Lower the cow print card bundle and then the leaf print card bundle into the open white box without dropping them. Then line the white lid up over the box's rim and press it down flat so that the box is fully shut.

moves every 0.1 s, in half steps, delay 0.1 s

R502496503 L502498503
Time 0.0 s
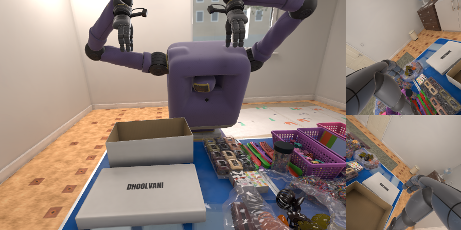C521 R460498420500600499503499400083t517489604i526592607m507592607e408499476 L553498417500600500498500600083t517511604i526408607m507408607e628466447

R503502501e501510490 L503504501e499516487
R502516499e502530474 L502516499e498544467
R503534496e502552462 L503534496e493568451
R503544496503500501500e502562462 L502544495e492576449
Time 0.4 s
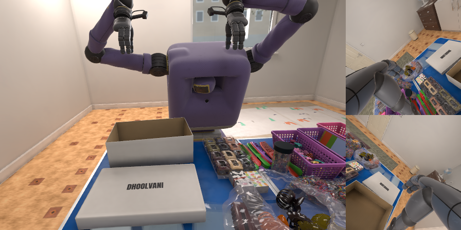C521 R460501419500600500503500400083t517489604i526592607m507592607e408502474 L553501417500600500498500600083t517511604i526408607m507408607e628470444

R502550499e501566465 L500552500502500499500e491580450
R501548502e500566468 L500548504e491574455
R501538502e501558469 L502538503e493564463
R502534503e503554469 L502536503e492560465
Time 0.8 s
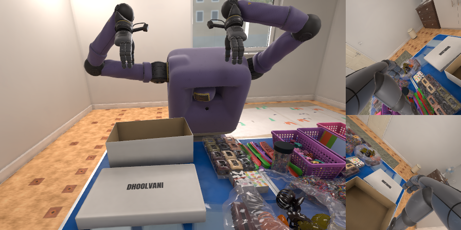C521 R460512418500600501503501400083t517489604i526592607m507592607e408516467 L553512416500600501498499600083t517511604i526408607m507408607e626486433

R505536504e503554469 L502538503e490558466
R502536503e500550475 L500536504e491556468
R501536506e498544485 L501536506498500501500e492554470
R501532506498500501500e498540488 L501532506e494546476
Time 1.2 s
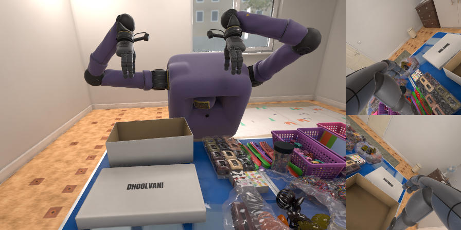C521 R460521418500600501503501400083t517489604i526592607m507592607e408527462 L553521416500600501498499600083t517511604i526408607m507408607e624498427

R502520508e501532481 L501520506e496532484
R502504508 L502504508
R504494507499500498500 L502496508498500501500
R503494505
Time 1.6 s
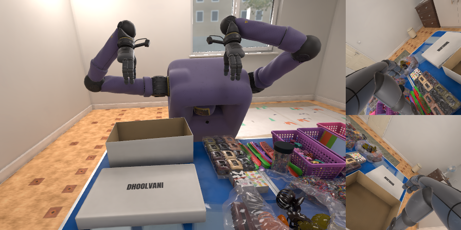C521 R460525419500600500503500400083t517489604i526592607m507592607e408533459 L553524417500600500498500600083t517511604i526408607m507408607e622504423

hold
hold
R517508490500492500500t500501500i500499500
R533520481500484500500e501502493
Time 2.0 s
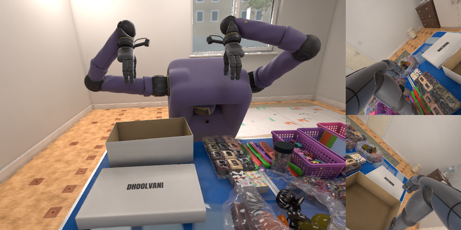C521 R460525419501600499504499400083t517489604i526592607m507592607e408533460 L553524418500600499498501600083t517511604i526408607m507408607e622504424

R550532470501476502500t500505502i500496501m500498501e503502485
R561540461500468500500t500502501i500497500m500497500
R569546455500464500500
R571546456500464500500i500498499m500498499
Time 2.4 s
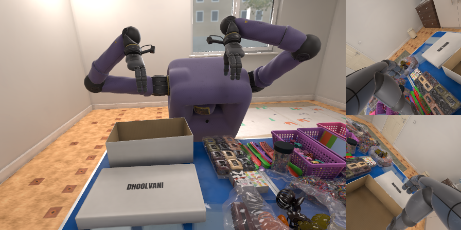C521 R471533412500600500524500403081t517492605i526589607m507589607e409534456 L553525417500600499498501600083t517511604i526408607m507408607e623504424

R571544458500464500500t500505501i500499500m500501500
R568544458497466499500t500501500m500501500
R570544457497466499500t500505501i500496500m500498500
R570544457500466500500t500500499i500497500m500497500e532520446
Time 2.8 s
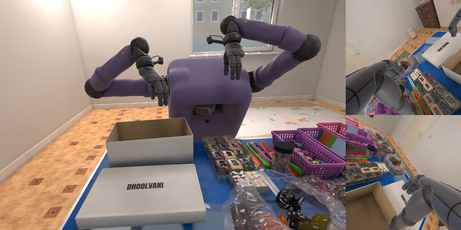C521 R487543402500600499548500413078t517495606i526589607m507589607e414538445 L553524418500600499498501600083t517511604i526408607m507408607e622504424

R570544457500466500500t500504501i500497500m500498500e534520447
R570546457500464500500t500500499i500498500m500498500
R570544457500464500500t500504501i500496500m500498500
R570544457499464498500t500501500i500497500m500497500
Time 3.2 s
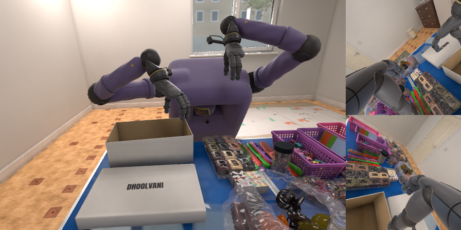C521 R502554392500600500570501429072t517497606i526585607m507585607e421542434 L553524417500600499498501600083t517511604i526408607m507408607e622504424

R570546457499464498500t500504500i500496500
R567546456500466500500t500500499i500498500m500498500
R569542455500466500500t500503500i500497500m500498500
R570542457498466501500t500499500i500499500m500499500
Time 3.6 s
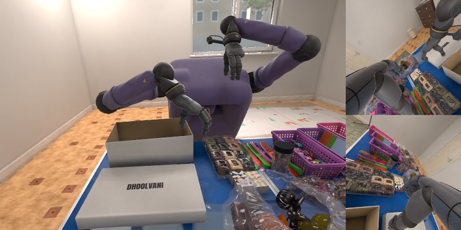C521 R516564382500600501586501450067t517500606i526582607m507582607e433548423 L553524418500600499498501600083t517511604i526408607m507408607e622504424

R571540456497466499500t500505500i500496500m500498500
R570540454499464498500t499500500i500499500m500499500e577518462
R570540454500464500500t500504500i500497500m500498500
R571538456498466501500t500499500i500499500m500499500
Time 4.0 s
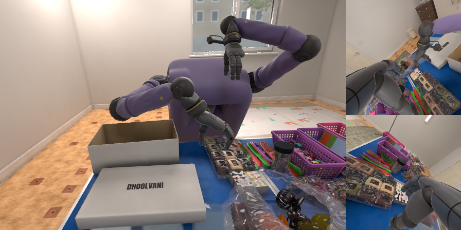C521 R532573371500600501597500474062t517502606i526580607m507580607e448553413 L553524418500600499498501600083t517511604i526408607m507408607e622504424

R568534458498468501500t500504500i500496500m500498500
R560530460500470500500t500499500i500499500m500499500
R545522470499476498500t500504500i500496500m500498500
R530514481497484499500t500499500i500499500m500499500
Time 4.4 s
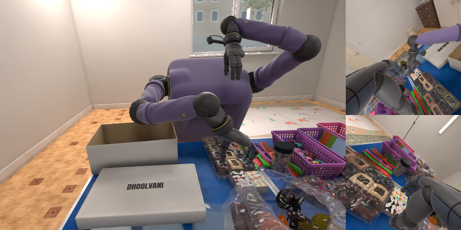C521 R546581362499600501600501498059t517504606i526578607m507578607e468555408 L553524417500600499498501600083t517511604i526408607m507408607e622504424

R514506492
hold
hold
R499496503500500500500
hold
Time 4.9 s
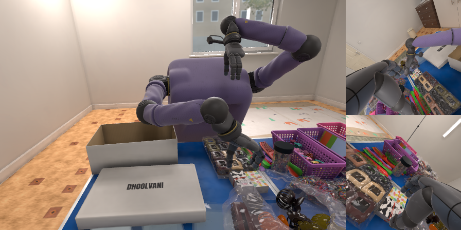C521 R549583360499600500600501503058t517503606i526577607m507577607e475555407 L553524418500600499498501600083t517511604i526408607m507408607e622504424

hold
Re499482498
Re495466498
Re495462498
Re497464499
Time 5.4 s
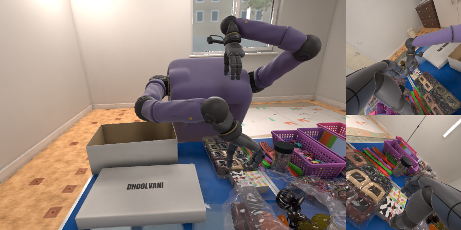C521 R549583360499600500600501503058t517503606i526577607m507577607e474551407 L553524418500600499498501600083t517511604i526408607m507408607e622504424

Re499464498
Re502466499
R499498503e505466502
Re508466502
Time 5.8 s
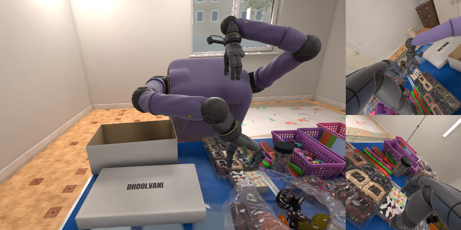C521 R549583360499600500600501503058t517503606i526577607m507577607e472543407 L553525417500600500498500600083t517511604i526408607m507408607e622504424

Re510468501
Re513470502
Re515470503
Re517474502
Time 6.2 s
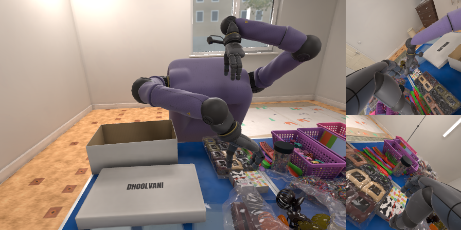C521 R549583360499600500600501503058t517503606i526577607m507577607e473534407 L553524417500600500498500600083t517511604i526408607m507408607e622504424

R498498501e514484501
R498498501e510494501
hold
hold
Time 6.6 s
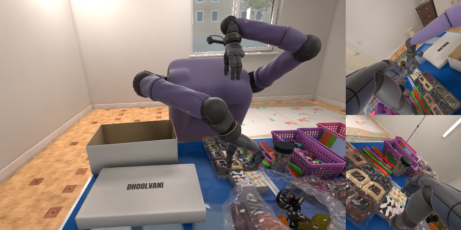C521 R549583360500600500600500503058t517503606i526577607m507577607e475529408 L553524417500600499498501600083t517511604i526408607m507408607e622504424

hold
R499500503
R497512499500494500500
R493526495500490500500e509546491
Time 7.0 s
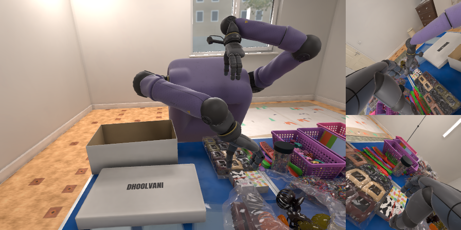C521 R549583360500600500600500503058t517503606i526577607m507577607e475529408 L553524418500600499498501600083t517511604i526408607m507408607e622504424

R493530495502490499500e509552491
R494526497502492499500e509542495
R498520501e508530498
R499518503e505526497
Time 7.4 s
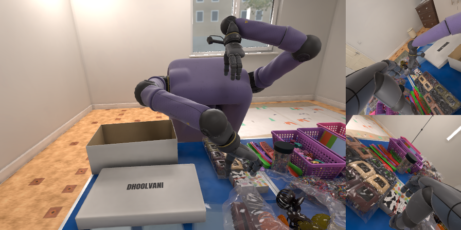C521 R547590359500600501599500510058t517503606i526577607m507577607e476537407 L553524417500600500498500600083t517511604i526408607m507408607e622504424

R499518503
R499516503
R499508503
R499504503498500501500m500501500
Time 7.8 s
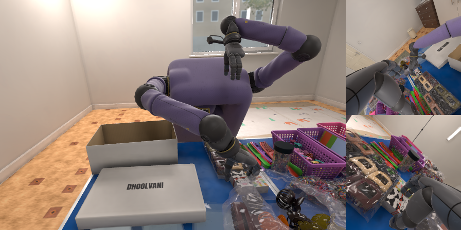C521 R547593359500600501599499510058t517503606i526577606m507577606e475540406 L553524418500600499498501600083t517511604i526408607m507408607e622504424

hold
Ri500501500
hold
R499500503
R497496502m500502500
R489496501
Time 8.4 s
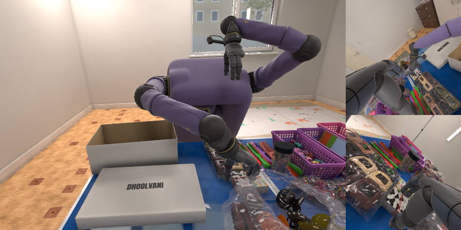C521 R547593359501600500599499510058t517503606i526577606m507577606e475540406 L553525417500600500498500600083t517511604i526408607m507408607e622504424

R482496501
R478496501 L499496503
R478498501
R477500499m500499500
